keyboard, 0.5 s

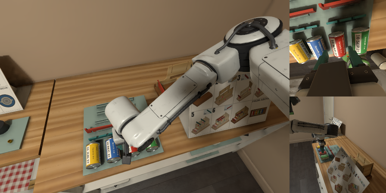R -57 519 174, 0 100 0, 96 0 26, 66. Base. Camera 604, 0 79 62, 100 0 0

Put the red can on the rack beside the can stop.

> d3 f37
